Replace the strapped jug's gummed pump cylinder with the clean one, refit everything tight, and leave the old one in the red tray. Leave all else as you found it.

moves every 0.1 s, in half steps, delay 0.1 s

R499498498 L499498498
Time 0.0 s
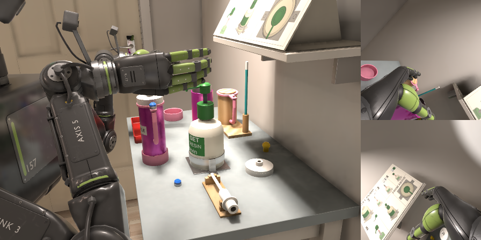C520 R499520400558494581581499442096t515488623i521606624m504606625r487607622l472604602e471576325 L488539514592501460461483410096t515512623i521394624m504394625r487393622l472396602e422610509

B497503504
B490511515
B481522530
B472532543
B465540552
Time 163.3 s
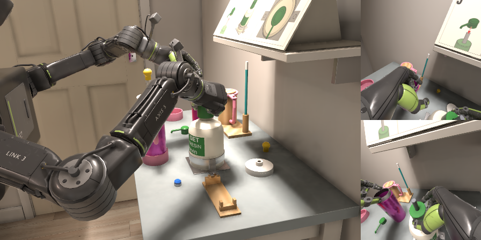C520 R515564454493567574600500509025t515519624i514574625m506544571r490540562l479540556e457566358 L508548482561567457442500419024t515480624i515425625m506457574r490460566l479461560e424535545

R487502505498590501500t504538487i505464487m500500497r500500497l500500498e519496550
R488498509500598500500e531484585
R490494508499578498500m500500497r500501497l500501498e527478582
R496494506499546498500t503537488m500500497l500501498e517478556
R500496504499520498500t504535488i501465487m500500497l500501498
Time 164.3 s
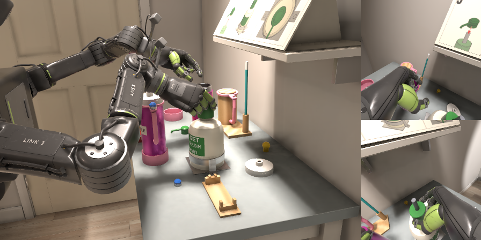C520 R514564454547566558577500437025t515519624i515574625m506545563r490541556l478542551e462564373 L508548482561567457442500419024t515480624i515425625m506457574r490460566l479461560e424535545

hold
hold
R501498502498498501500t504529492i504471492r500501500
R503498501498496501500t501513498i501488498
R504498500498488501500t500499500i500501500r500499500
R506498500501472502500t500497500i500503500r500499500
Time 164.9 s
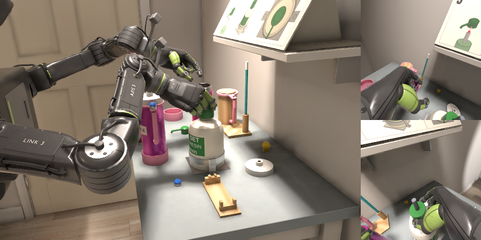C520 R514564454546567558578500438026t515519624i514575625m506545563r490542556l478542551e462563373 L508548482561567457442500419024t515480624i515425625m506457574r490460566l479461560e424535545

R510502498501440502500t500496500i500505500
R511502496501412502500t501493500i501507500m500499504r500500503l501498502e471510415
R510496492502408499500t500495500i501505500m500499506r500499503l500499503
R509490495504416499500t500498500i501502500m500500507r500499507l501498506
R508492499502422499500i500499500m500500506l500499504
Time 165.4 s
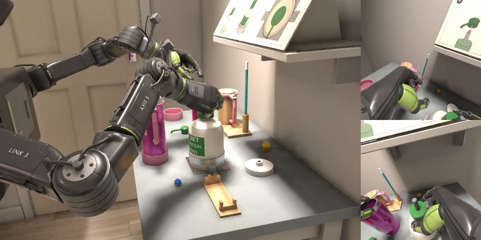C520 R515565454507568573599501490037t515511624i515582625m506544566r490541558l478541553e457565359 L508548482561567457442500419024t515480624i515425625m506457574r490460566l479461560e424535545

R510494503502426499500t500501500m500500505
R510494505504426499500t500501500r500500502l500500502
R507496506504430499500m500500502r500500502
R502496506502444499500r500500502
R500496504501462497500l501500501
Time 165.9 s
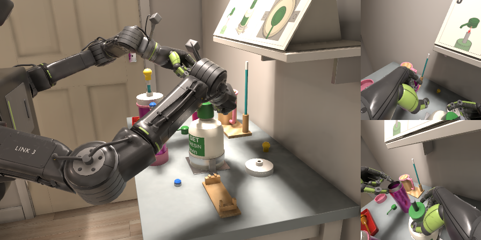C520 R516564454459567562584501555036t515512624i515581625m506544573r490540565l478540558e461564369 L508548482561567457442500419024t515480624i515425625m506457574r490460566l479461560e424535545

R498496501501480497500
hold
hold
hold
R497498499498502501500t500505500i500495500
